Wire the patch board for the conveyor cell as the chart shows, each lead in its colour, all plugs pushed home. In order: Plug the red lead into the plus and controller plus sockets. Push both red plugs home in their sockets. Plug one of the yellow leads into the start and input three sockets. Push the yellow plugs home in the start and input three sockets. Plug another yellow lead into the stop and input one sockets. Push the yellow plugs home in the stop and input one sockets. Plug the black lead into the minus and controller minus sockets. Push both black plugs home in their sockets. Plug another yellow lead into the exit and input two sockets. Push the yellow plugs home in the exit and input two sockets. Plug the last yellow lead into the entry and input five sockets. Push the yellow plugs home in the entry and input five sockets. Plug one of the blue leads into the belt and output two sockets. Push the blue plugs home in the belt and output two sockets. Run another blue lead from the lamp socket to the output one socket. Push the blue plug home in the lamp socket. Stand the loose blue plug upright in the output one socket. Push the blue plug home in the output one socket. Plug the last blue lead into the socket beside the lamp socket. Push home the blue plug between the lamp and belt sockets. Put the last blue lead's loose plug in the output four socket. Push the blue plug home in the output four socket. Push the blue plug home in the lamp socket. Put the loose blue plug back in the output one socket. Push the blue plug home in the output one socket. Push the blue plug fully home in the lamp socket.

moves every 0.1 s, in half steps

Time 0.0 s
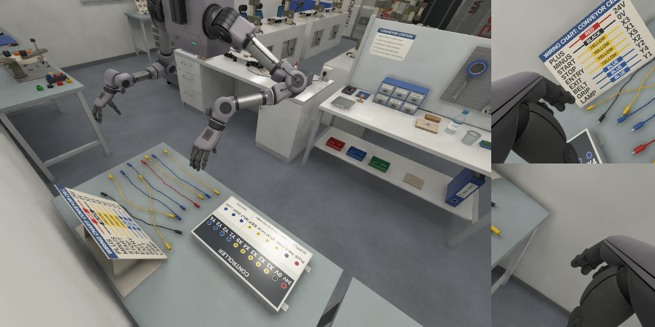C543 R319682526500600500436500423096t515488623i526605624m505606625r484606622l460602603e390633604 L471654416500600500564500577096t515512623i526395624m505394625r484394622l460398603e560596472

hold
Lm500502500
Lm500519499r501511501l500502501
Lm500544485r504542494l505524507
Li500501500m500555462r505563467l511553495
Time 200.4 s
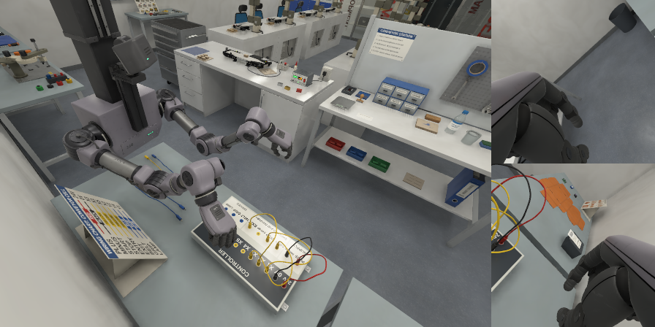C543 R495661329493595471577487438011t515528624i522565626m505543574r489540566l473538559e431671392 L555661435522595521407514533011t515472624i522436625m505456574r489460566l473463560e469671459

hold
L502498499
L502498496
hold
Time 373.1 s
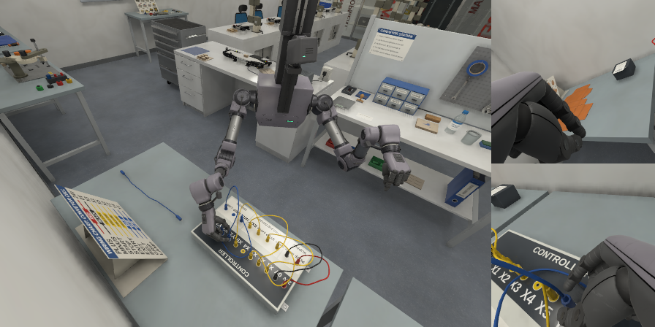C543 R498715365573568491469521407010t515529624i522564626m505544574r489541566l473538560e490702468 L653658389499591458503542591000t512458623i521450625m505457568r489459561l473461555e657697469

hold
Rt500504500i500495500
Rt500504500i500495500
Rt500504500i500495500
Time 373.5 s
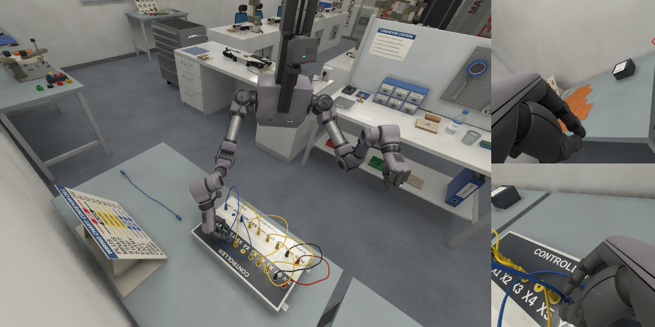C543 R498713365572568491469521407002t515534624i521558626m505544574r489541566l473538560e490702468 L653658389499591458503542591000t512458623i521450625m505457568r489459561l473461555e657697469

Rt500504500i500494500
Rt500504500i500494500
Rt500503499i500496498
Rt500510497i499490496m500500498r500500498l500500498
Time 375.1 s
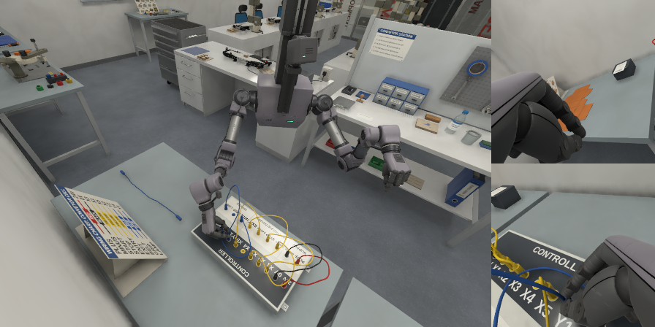C543 R498715365573568490469520407000t515537624i521552626m505544564r488542557l473539553e490704469 L653658389499591458503542591000t512458623i521450625m505457568r489459561l473461555e657697469

R501516502
hold
R501516504
R500516507
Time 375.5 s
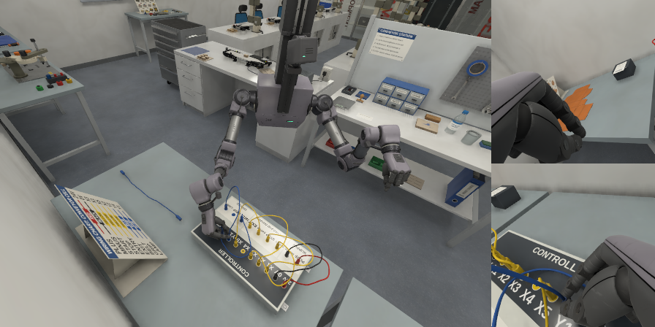C543 R498715365573568490469520407000t515537624i521552626m505545563r488542556l472540552e490703469 L653658389499591458503542591000t512458623i521450625m505457568r489459561l473461555e657697469

R501516509
hold
R501514509
hold
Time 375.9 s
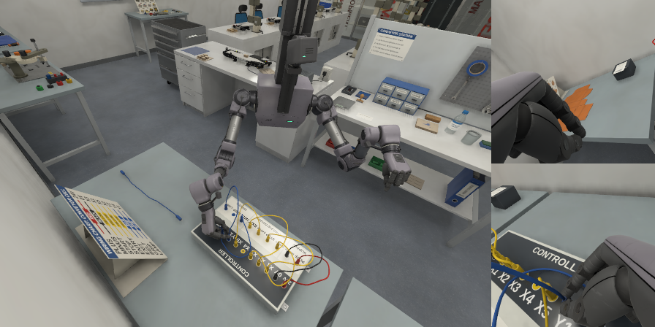C543 R498715365573568490469520407000t515538624i521552626m505545563r488542556l472540552e489704469 L653658389499591458503542591000t512458623i521450625m505457568r489459561l473461555e657697469

hold
hold
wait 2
R500508507r500501500l500501499
R500502507t501512496i499489495m500500501r500500501l500500501 Lt501500500i500498500m500500501r500500501
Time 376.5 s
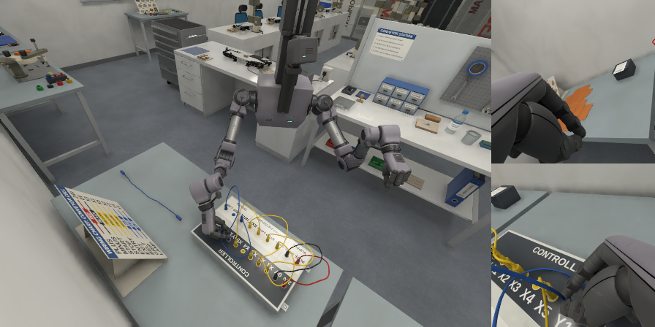C543 R498715365573568490469520407000t515538624i521553626m505545563r488542556l472540551e489704469 L653658389499591458503542591000t512458623i521450625m505457568r489459561l473461555e657697469

R502500506t501501499i500500499m500499506r500499505l500499504 L499500503t501509501i501490501m500500504r500500503l500501502
R502498506t501492500i501510500m500499509r500499507l500499506 L497500502t501515501i501484501m500500506r500501505l500501504
R501490504t501489500i501511499m500501507r500499505l500499505 L490500499t501514501i501485501l500501504
R499478503501498502500i501511499m500500508r500499505l500499504 L483502499
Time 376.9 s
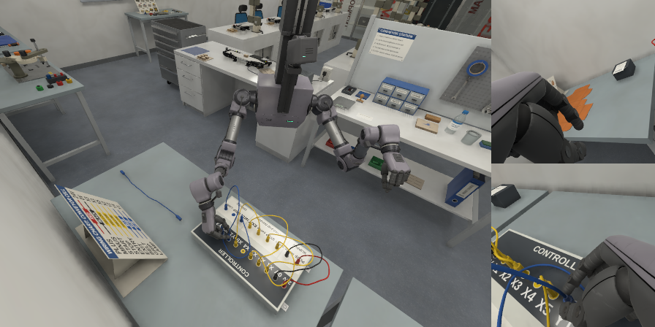C543 R498714366572568491469521407005t515533624i522561626m505544571r488542562l473539557e489703469 L652658389499591458503542591009t513471624i522436626m505457574r489460565l473462559e656697468

R502460499500498507500i501505500m500500506r500498504l500499503 L474502493502500499500t501503500i500497500
R503446498501500516500m500499504r500499503l500499502 L465502487504498495500t501500500
R504438499501500526500i500499500m500499500 L461502481507498493500i500501499
R506434498502500535500i500499500m500500498 L457504478509496492500
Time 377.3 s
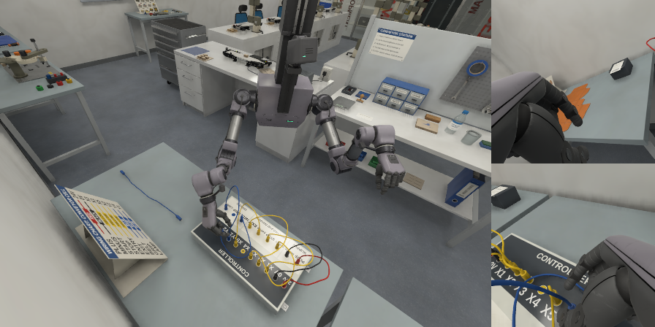C543 R498704366565575492467518407012t515528624i522566625m505544576r489540566l473538560e492700465 L646659387501592460503540592013t514473624i522434626m505457574r489460566l473462559e643697462

R507434500502498539500m500500498 L456502474511496491500
R509434499502498539500 L457502471511496491500t501499500i500501500
R506438498502498539500 L459502467511496491500
R509438499502498539500 L459504465511496491500
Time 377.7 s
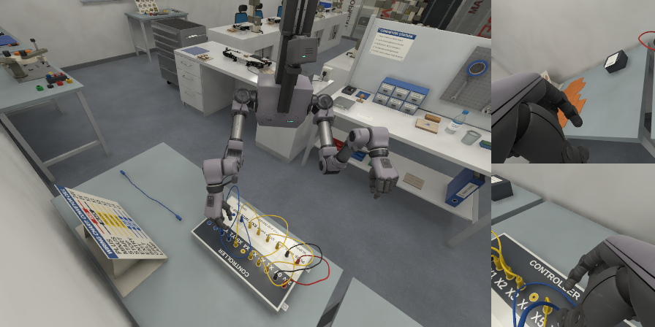C543 R498691366542590493464510407012t515527624i522565625m505544574r489540566l473538560e502692458 L637660382508594467502533594012t515472624i522435626m505457574r489460566l473462559e624693455

R510438501502498539500 L460502462509496489500
R510438501502500539500 L461504459509496489500
R507442500502500539500 L461504456511498491500
R507442500503498541500 L463504455511498491500
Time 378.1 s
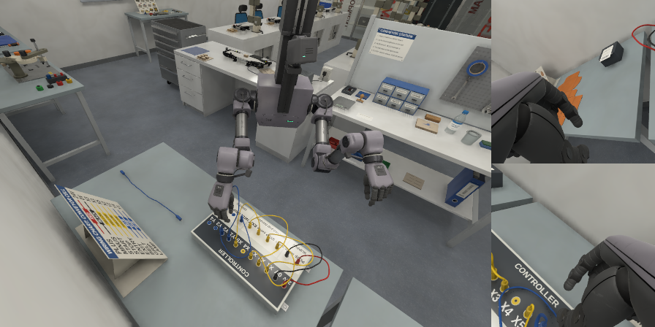C543 R499679366516599494462501407012t515527624i522565625m505544574r489540566l473538560e513683453 L629660374515596475502525597011t515472624i522435626m505457574r489460566l473462559e612686452

R507444500502498539500 L466502453509496489500
R510444501502498539500 L467502450509496489500
R507448500502500539500 L470502448508496490500
R507452500501500538500 L474502447509496492500
